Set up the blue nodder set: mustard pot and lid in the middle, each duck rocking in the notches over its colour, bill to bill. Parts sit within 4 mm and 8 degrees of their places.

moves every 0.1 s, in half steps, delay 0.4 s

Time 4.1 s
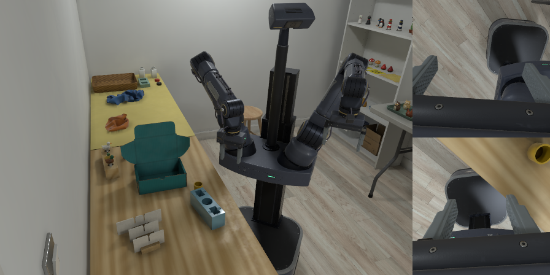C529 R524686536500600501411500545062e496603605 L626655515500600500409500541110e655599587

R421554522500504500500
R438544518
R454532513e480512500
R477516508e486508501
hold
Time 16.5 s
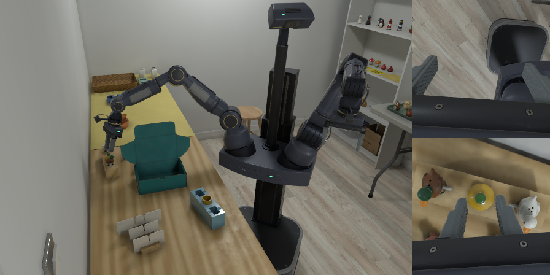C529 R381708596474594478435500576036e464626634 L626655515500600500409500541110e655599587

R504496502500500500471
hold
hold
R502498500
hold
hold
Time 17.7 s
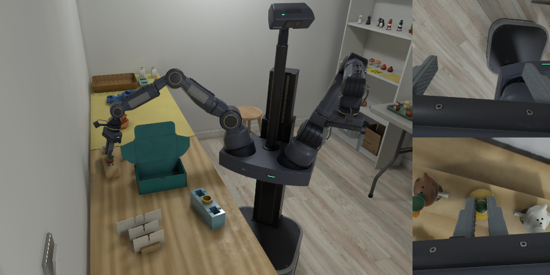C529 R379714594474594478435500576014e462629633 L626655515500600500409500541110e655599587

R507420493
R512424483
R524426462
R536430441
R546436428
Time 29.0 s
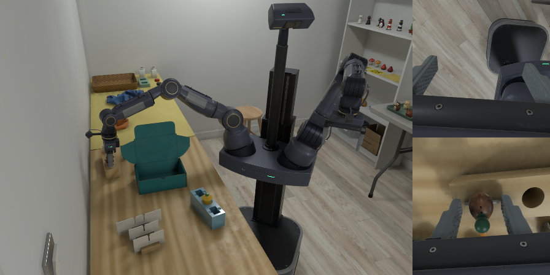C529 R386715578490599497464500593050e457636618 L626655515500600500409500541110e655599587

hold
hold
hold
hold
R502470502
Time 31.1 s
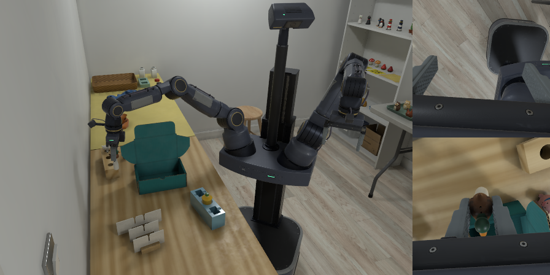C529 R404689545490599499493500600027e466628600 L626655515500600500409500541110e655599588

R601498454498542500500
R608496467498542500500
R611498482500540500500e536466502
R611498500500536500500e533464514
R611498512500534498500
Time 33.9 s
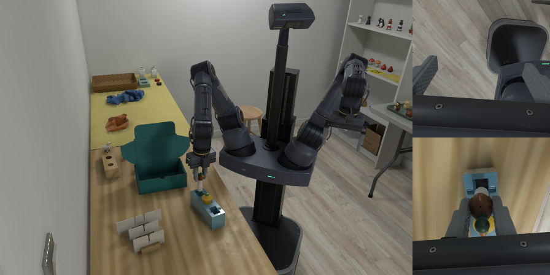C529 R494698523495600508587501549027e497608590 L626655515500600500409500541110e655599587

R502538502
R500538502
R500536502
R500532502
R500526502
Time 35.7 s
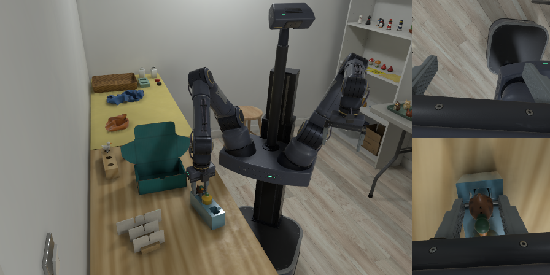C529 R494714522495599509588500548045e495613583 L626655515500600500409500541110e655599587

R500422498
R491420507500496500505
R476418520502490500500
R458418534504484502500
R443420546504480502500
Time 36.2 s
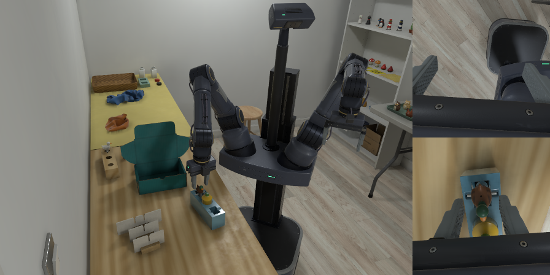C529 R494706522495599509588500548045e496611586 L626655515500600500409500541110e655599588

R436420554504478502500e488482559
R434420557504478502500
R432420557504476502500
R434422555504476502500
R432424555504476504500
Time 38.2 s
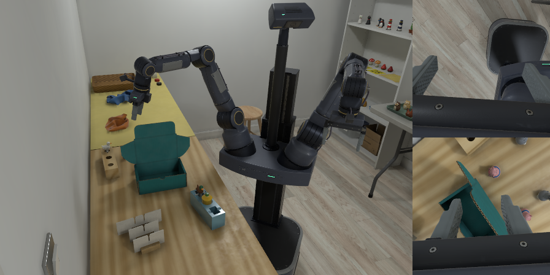C529 R424654577475597505520500598050e496600627 L626655515500600500409500541110e655598587

R438578552499478506500
R439582548500478504500
R441580548500478504500
R441580548499478506500e451534509
R443578548499478506500
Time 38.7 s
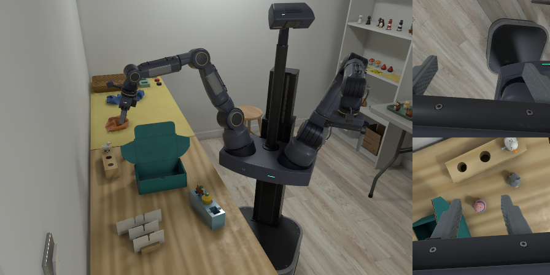C529 R401669594470595498493500600050e491602627 L626655515500600500409500541110e655598587

R443578546499478506500
R447572541500482504500
R460558534498486504500
R476534522498490502500
R491512511
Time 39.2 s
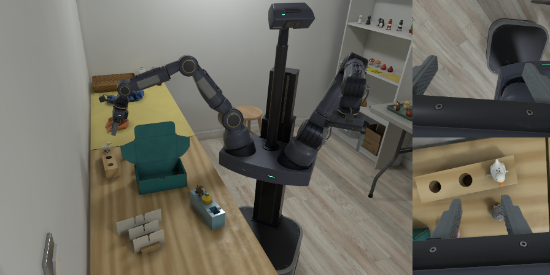C529 R385690607468594491473500596050e479610628 L626655515500600500409500541110e655598587

hold
hold
hold
hold
hold
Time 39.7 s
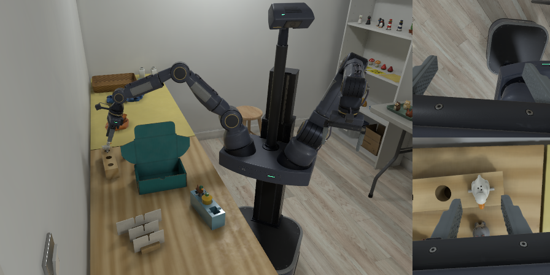C529 R377701613467594487464501593050e469619630 L626655515500600500409500541110e655598587

R504496498
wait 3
R496516500
R488536497502500502500
R485546494
R485546492500498502500
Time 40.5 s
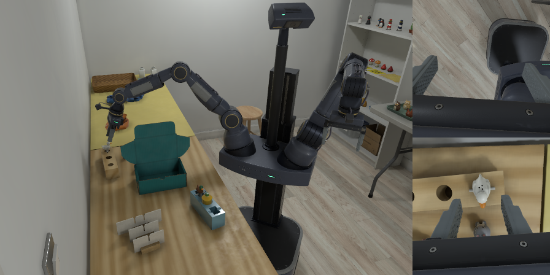C529 R378701612467594487464501593050e470619630 L626655515500600500409500541110e655598587

R486542495
R488536497
R492520499
hold
hold
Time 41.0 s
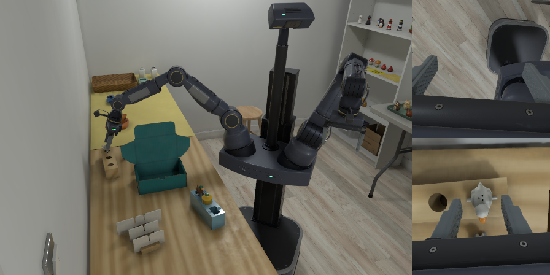C529 R374710611466593487464500593050e466624629 L626655515500600500409500541110e655598587

R504496500500500500467
hold
hold
hold
hold
hold
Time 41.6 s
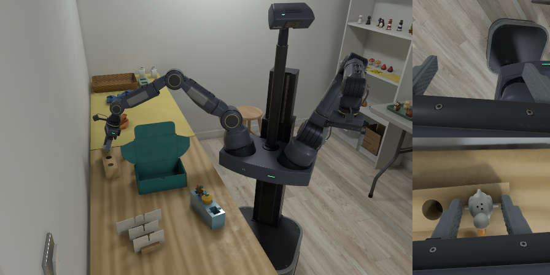C529 R373715611466593487463500593050e463627629 L626655515500600500409500541110e655598587

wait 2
R502470500
R502440500
R502418502
R504418500
R506418497500498500500
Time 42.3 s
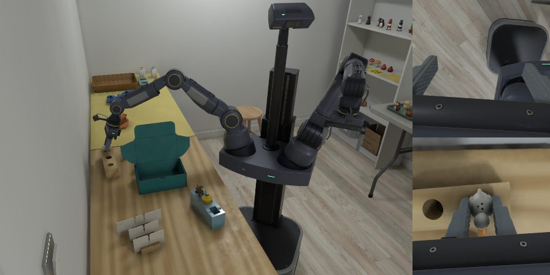C529 R373715611466593487463500593027e463627629 L626655515500600500409500541110e655598587

R511416491500496500500
R526418481500492500500
R542416466500486500500
R555416454500480500500
R562418446500478500500
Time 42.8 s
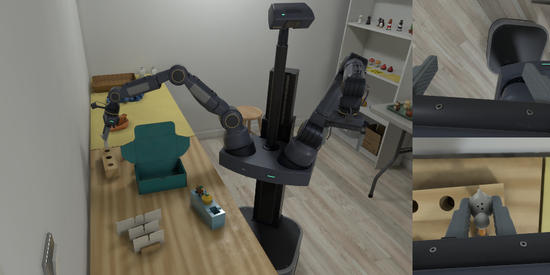C529 R373697610466593487463500593027e468621629 L626655515500600500409500541110e655598587

R566420445500476500500
R566420445500476500500
R566418445500476500500
R568420443500478498500
R568420445500478498500
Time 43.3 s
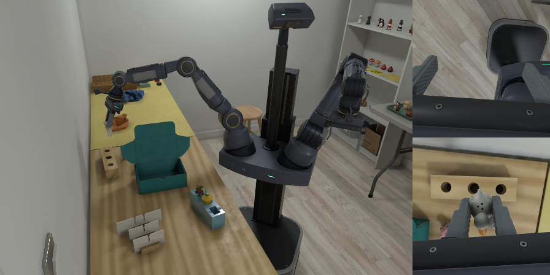C529 R384675601468593483451499587027e478611629 L626655515500600500409500541110e655598587

R566422445500476500500
R569428441498474500500
R575436438498474500500
R582450432500472500500
R586464429500470500500
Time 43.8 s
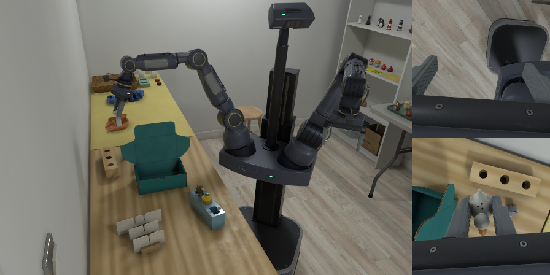C529 R401655586473593477434499575027e489603630 L626655515500600500409500541110e655598587

R588478427500468498500
R590490425500468498500
R588496427500468500500
R588498427498468500500
R588498427498468500500
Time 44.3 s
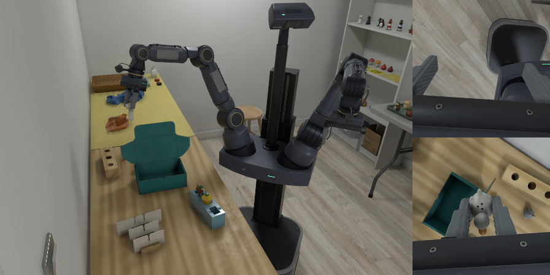C529 R421640569479593471418499557027e496600631 L626655515500600500409500541110e655598587

R588500427500470500500
R590500427500470500500
R590504427500468498500
R588514429500468498500e481510472
R586526431500470500500
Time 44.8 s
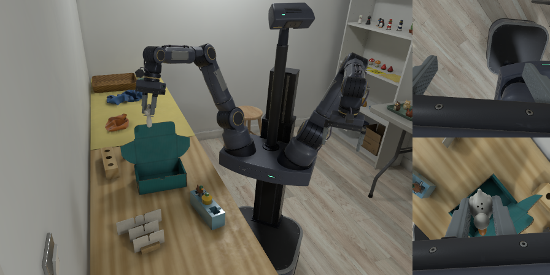C529 R444639549489593466405499530027e498599630 L626655515500600500409500541110e655598587

R581540434498472500500
R577552438498472500500
R575566442500474500500
R568572447500476500500
R566576449498476498500
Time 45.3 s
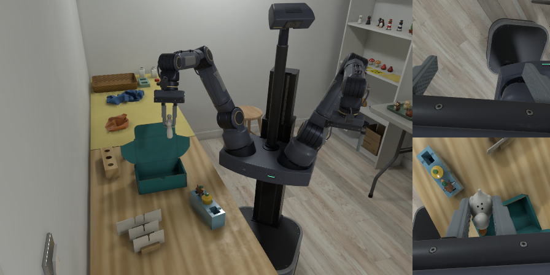C529 R467642530499594465400500503027e494601623 L626655515500600500409500541110e655599587

R564574450498476498500
R566576449500476500500
R564576448500478500500
R566578449500478500500
R564578450498478500500
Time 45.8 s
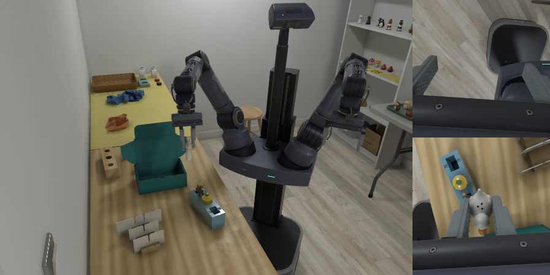C529 R486660514507593465402500479027e490604612 L626655515500600500409500541110e655599587

R559580454498480500500e489538432
R550584461500482500500e489542436
R531574477500488500500
R515556490
R504530498
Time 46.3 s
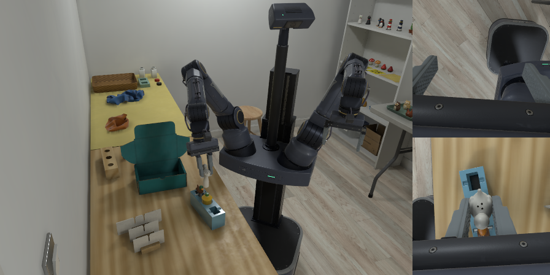C529 R503680500515594468409500459027e487611596 L626655515500600500409500541110e655599587

hold
hold
hold
hold
hold
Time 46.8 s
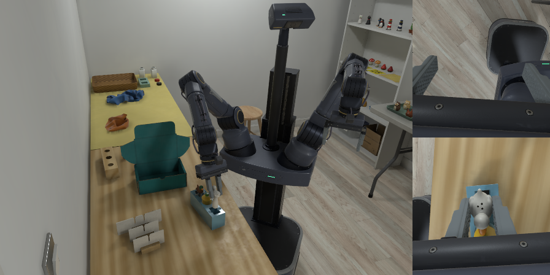C529 R510697494518594469413500451027e485618585 L626655515500600500409500541110e655599588

R498498504
hold
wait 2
R500518504
R500536504
R500546502
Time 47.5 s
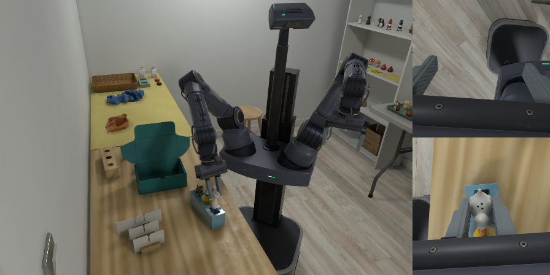C529 R510698494517594469413500451027e485618585 L626655515500600500409500541110e655599588

R500544502
R500544502498498500500
R500540502
R500530502
R502520502
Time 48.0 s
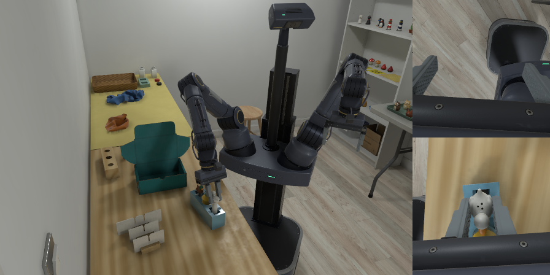C529 R510705494517594469413500451027e484620584 L626655515500600500409500541110e655599588

hold
hold
hold
R500500502502500500518
hold
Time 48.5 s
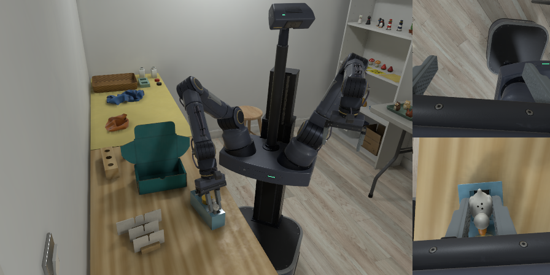C529 R510713494518593469413500451027e483623581 L626655515500600500409500541110e655599588

hold
hold
hold
hold
R497486506
R495464514
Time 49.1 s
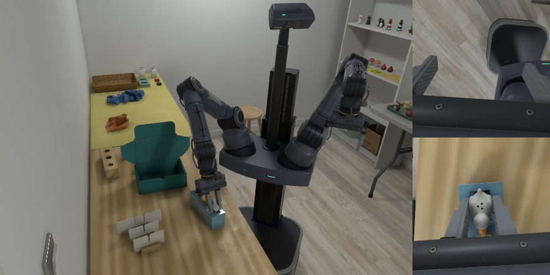C529 R510714494518594469413500451035e483623580 L626655515500600500409500541110e655599588

R492444521
R491436525
R495432530500500500535
R506434537
R519432544
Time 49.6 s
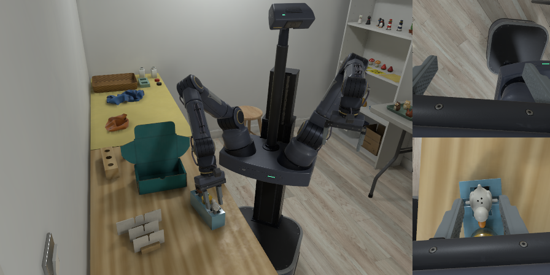C529 R509709496518594469413500451045e483622582 L626655515500600500409500541110e655599588

R529432551
R533440550
R526454541500500500500
R516472524
R507486511
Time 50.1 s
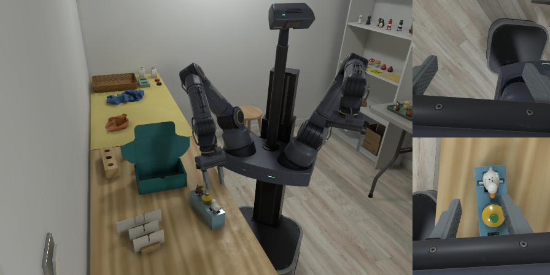C529 R511692505518594469413500451059e485613594 L626655515500600500409500541110e655599588

hold
hold
hold
hold
hold
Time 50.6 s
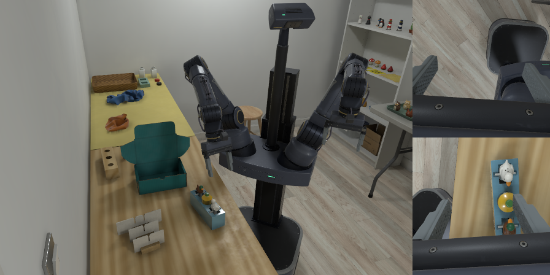C529 R515683512518593469413500451080e489607603 L626655515500600500409500541110e655599587

hold
hold
hold
hold
hold
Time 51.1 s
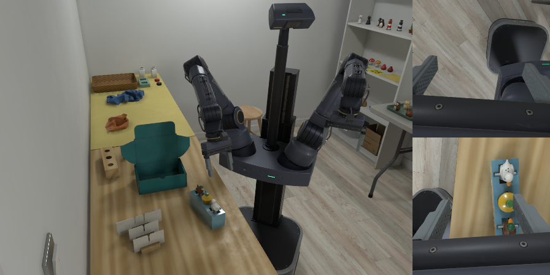C529 R515683512518593469413500451080e489607603 L626655515500600500409500541110e655599587

hold
hold
hold
hold
hold
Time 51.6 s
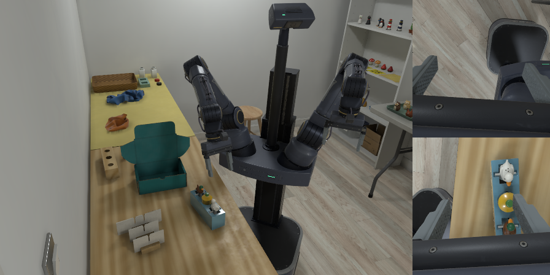C529 R515683512518594469413500451080e489607603 L626655515500600500409500541110e655599587

done
